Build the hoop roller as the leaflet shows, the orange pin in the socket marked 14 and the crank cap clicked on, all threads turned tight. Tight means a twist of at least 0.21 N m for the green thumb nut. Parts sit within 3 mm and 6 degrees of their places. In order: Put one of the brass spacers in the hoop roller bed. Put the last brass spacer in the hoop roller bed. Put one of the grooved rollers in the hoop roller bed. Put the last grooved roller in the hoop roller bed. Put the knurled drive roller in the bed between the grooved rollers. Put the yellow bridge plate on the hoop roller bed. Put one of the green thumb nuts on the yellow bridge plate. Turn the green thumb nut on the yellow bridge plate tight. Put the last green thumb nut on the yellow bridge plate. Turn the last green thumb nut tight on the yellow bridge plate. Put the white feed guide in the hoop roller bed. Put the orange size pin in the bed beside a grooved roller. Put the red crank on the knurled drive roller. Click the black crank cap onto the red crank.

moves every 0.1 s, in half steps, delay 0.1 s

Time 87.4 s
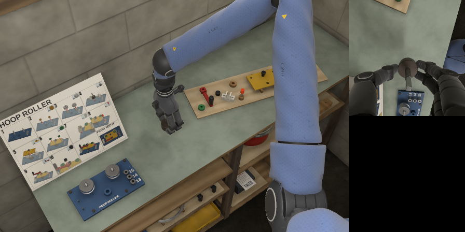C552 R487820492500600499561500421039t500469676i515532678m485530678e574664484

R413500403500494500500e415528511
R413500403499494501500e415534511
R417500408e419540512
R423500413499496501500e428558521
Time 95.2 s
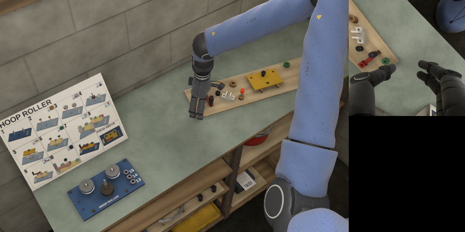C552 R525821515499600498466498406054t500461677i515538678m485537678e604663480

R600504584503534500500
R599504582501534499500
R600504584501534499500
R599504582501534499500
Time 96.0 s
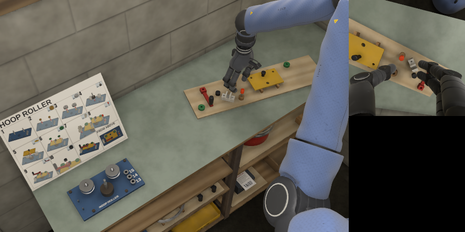C552 R566824551498600498425498434054t500461677i515538678m485537678e619668479

R594504581501532499500e491528523
R592504578501530499500e497536525
R582510571503528500500e503546528
R575514564503526500500e503548528
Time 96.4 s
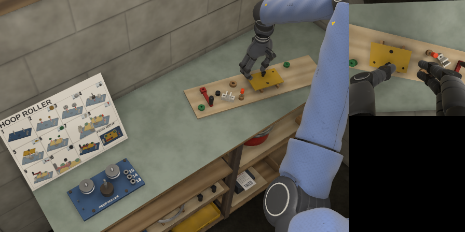C552 R586826569499600498412498453054t500461677i515538678m485537678e620673481

R549520541501518499500e500548528
R523524517
R504516501
hold
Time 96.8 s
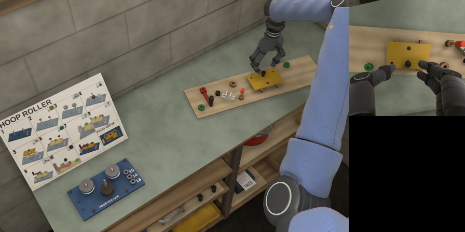C552 R597831579498600498406498465054t500461677i515538678m485537678e622680485

hold
hold
hold
hold
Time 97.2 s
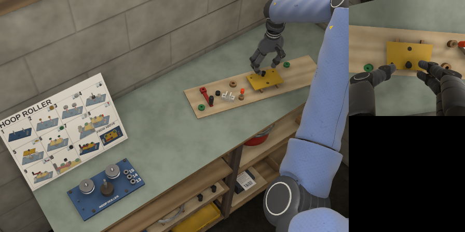C552 R597832579499600499406499465054t500461677i515538678m485537678e622680485

R496498499
R494498497
hold
hold
hold
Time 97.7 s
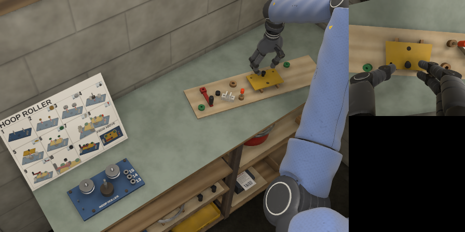C552 R596832578499600499406499465054t500461677i515538678m485537678e622680485

R500516497t500507500i500493500m500494500
R500536497t500512500i500488500m500489500
R499540499t500512500i500488500m500489500
R499528499501502499500t500502500i500498500m500499500
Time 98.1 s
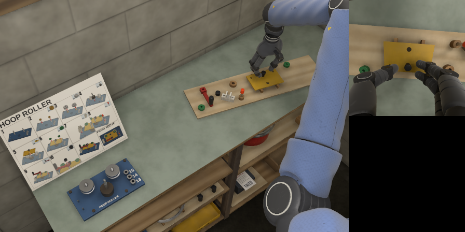C552 R596837578499600499406499465037t500470677i515530678m485530678e622683487

Rt500506498i500495499m500495499
R499500496t500502500i500499500m500499500
Rt500507499i500494499m500495499
R499498499t500510497i500492498m500493498
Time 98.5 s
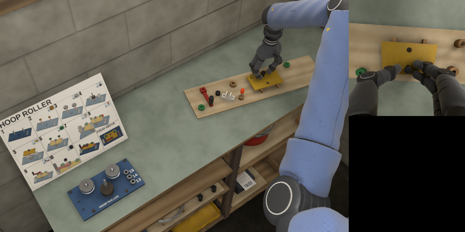C552 R596840578500600499406499466028t500475676i515525678m485526677e622685488

Rt500503501i500496501m500497501
Rt500501501i500497501m500498501
Rt500500502i500498501m500498501
Rt500503501i500495500m500496500
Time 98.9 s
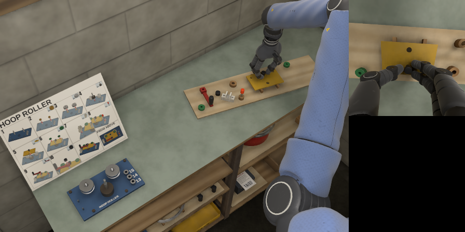C552 R596840578500600499406499466018t500480676i515520678m485522678e622685488

Rt500504500i500495500m500496500
Rt500505500i500495500m500496500
Rt500499500i500495500m500496500
Rt500499500i500500499m500496501
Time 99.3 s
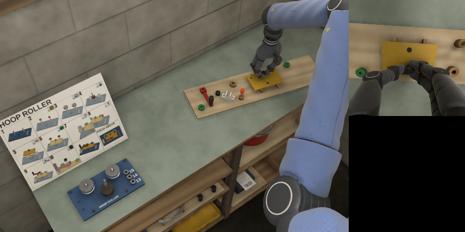C552 R596840578500600499406499466010t500483677i515515678m485517678e622685488

Ri500500499m500496500
Rt500511496i500493497m500496498
Rt500519492i500486495m500490495
Rt500518492i500486495m500490495
R499492499m500488495
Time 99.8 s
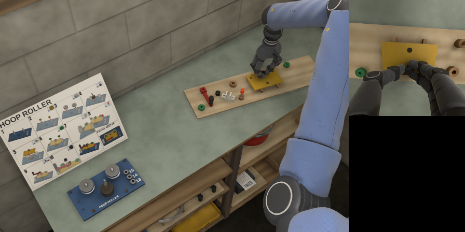C552 R596840578500600499406499466005t500486676i515512677m485515678e622685488

R499474499m500489495
R496450496
R486414486
R469388472499498501500t500516493i500487495m500488496
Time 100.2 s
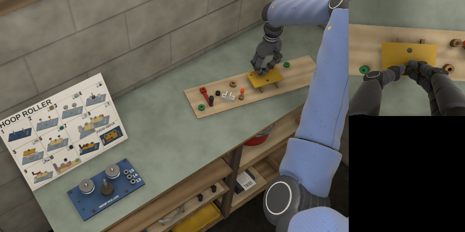C552 R595834578500600500406499466005t500486676i515512677m485515677e622682487

R442396453499496501500t500518492i500485494m500487495
R418422435t500521490i500483493m500485494
R399456423497496500500t500521489i500483492m500484493
R393478418497496500500
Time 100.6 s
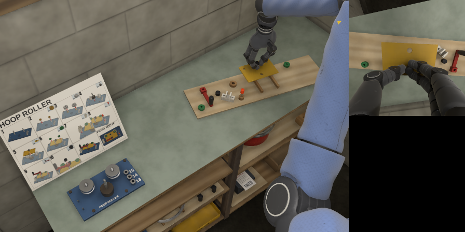C552 R583815568499600500407499464004t500487675i515512677m485515677e622669478

R389494413496494501500
R394494413
R391492413496496501500
R393492412497494500500
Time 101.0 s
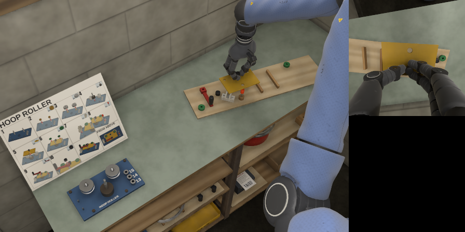C552 R560814550499600499408499461004t500487675i515512677m485515677e620664475

R390494412497494500500
R391494413496496501500
R394494416497496503500
R393494415497496503500
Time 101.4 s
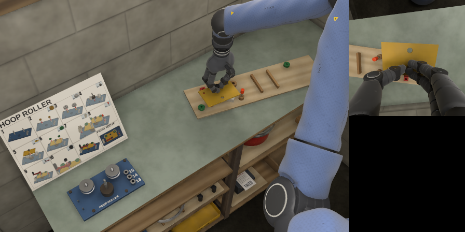C552 R538813532500600498410499457003t500487675i515511677m485515677e614663477

R391494413497494503500
R394494413e445520529
R394494413497496500500
R391494413497494500500
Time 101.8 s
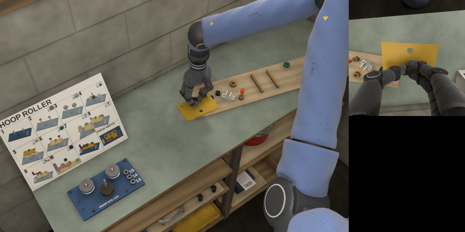C552 R515812515499600497411498455003t500487675i515511677m485515677e606666481

R393494415
R394494413497496503500
R396494412497494503500
R396494415
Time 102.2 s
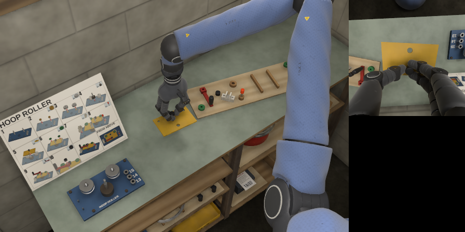C552 R493811497499600496413497451003t500487675i515511677m485515677e593671488

R397494416497496500500e412540528
R403494419497496500500e412536522
R415494429499496501500e424542522
R425492436497496503500e435548522
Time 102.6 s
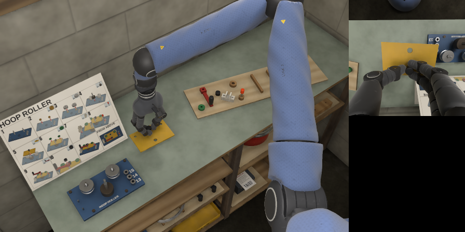C552 R472810480500600495414497449003t500487675i515511677m485515677e575678493

R432492443497496503500
R434494445
R434494445499496501500
R437494445
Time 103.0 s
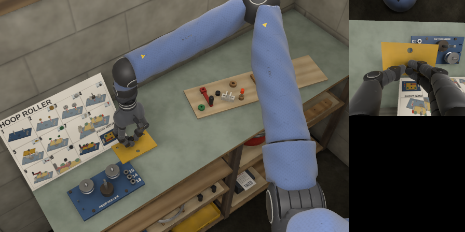C552 R457810468499600494415496447003t500487675i515511677m485515677e560684495

R432492443499496501500
R430494440
R425496439497496503500
R422498436e415484463
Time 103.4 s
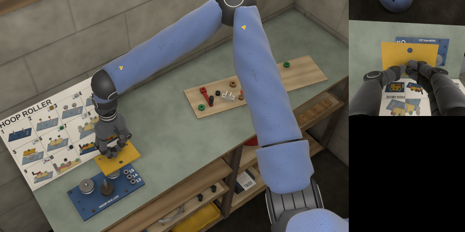C552 R442810457500600494417496445003t500487675i515511677m485515677e542680490

R422502436497496503500e412486460
R445512453e435498474
R475520477
R497514494
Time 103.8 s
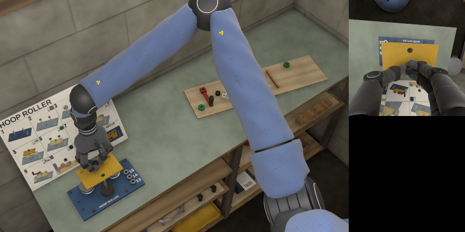C552 R429812446500600493418496443003t500487675i515511677m485515677e525676481

hold
hold
R501496499
hold
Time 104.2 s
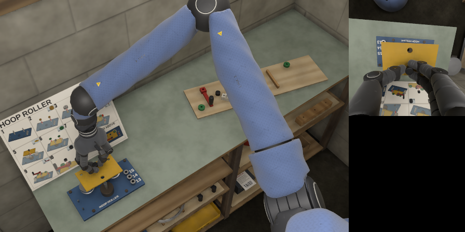C552 R428814445499600493418495443003t500487675i515511677m485515677e524678481

hold
R504494499
R507494499
hold
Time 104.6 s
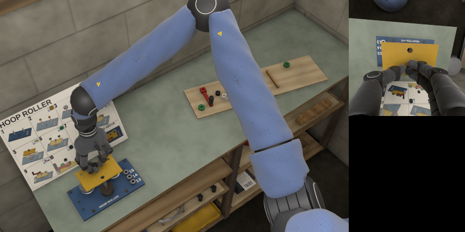C552 R429814446499600493418495443003t500487675i515511677m485515677e524678482

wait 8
R503494497
hold
hold
hold
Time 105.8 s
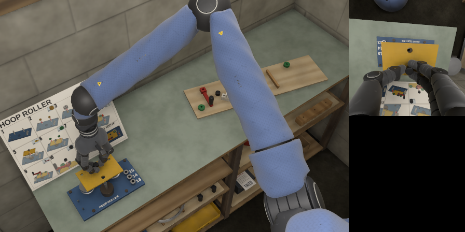C552 R429814446499600493418495443003t500487675i515511677m485515677e524678482

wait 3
R501504499506502500500
R500512497511502500500
R501516496511502500500
R503514497
R504514499
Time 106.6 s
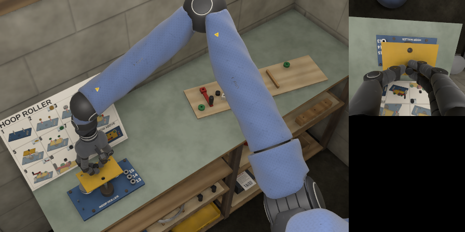C552 R429816446499600498417498444003t500487675i515511677m485515677e521677479

R504518499
R503522497
R501522499
R501520499
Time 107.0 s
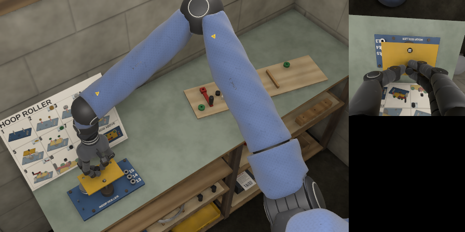C552 R429821446499600499417498444003t500487675i515511677m485515677e519679480

R503516497
R503508497
hold
hold
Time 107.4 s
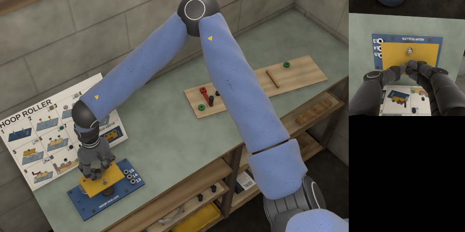C552 R429825446499600499417498444003t500487675i515511677m485515677e517681480

hold
hold
hold
R501500499503502500500
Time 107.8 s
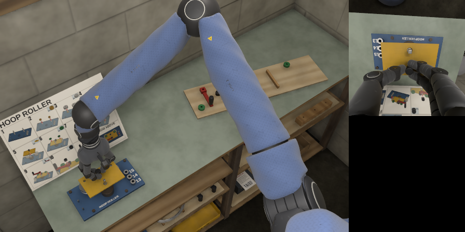C552 R429825446499600499417498444003t500487675i515511677m485515677e517681480

R501504496504504501500
R501508496
R501510499
R501516499
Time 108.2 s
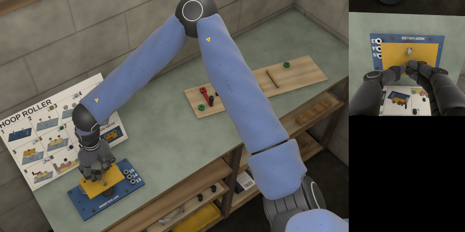C552 R429827445498600501416499445003t500487675i515511677m485515677e516681480

R501518499
R501516499
R501510499
hold
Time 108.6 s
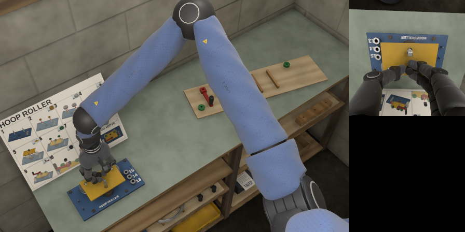C552 R429832446498600501416499445003t500487675i515511677m485515677e514683480

hold
hold
R503496497501500499500t500520490i500484493
Rt500512494i500492496m500491496
R501494499t500496499i500506499m500503499
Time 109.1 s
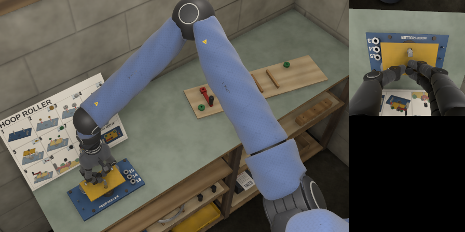C552 R429832446498600501416499445003t500487675i515511677m485515677e513683479

R501492499t500485502i500515501m500512501
Rt500484502i500517501m500513501
R503490497t500487502i500513502m500512502
R501478499t500495501i500505501m500504501
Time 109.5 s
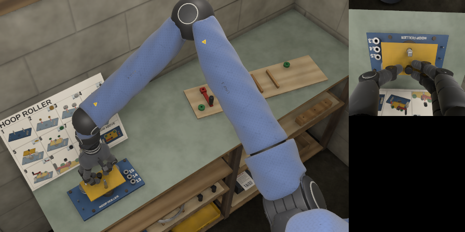C552 R429831445499600501416500445030t500473676i515526678m485526678e514683479

R506460503t500499500
R523434517500496500500i500499500
R542416534500492500500
R565438557500488500500
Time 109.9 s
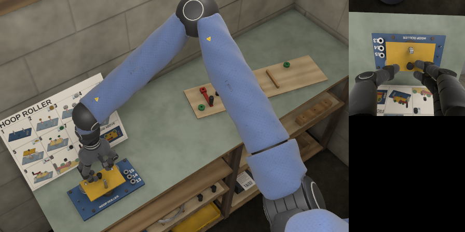C552 R431824447499600501417500445035t500471677i515528678m485528678e519680480

R582476574500486500500
R586506578500484497500
R582512577500484497500e580512530
R580512572501484499500e561468496
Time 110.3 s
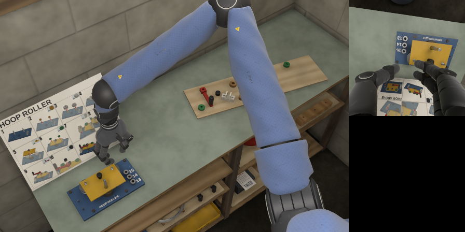C552 R446817461498600500423498436035t500471677i515528678m485528678e540681490

R590510580501484499500e559438478
R594508584501484499500e565456486
R600512590501482499500e575482502
R600516592501482499500e575492505
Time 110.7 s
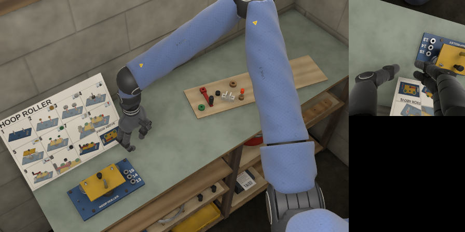C552 R463820477498600500431499428034t500471677i515528678m485528678e556672488

R599514591501482499500e566488499
R600514590501482499500e558484493
R599512588501482499500
R600512590501482499500
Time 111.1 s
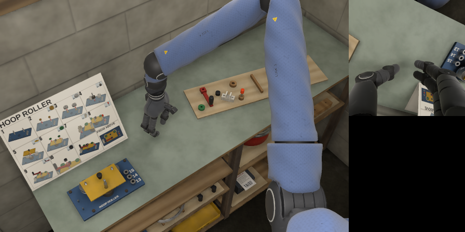C552 R483825497498600499441499419034t500471677i515528678m485528678e572669488

R599512588501482499500
R600512590501482499500
R600512590501480499500e523492494
R596514585501482499500e517498497
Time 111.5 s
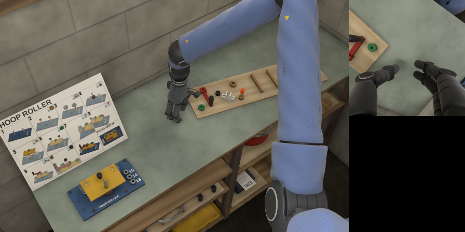C552 R504828516499600499453499412034t500471677i515528678m485528678e582666485

R589516581501484499500e511506503
R576522568500486500500e507514510
R548526543
R521528516503496500500
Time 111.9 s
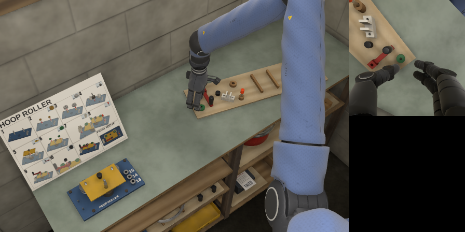C552 R522833533499600499464498407034t500471677i515528678m485528678e585665485

R504516501
hold
hold
hold
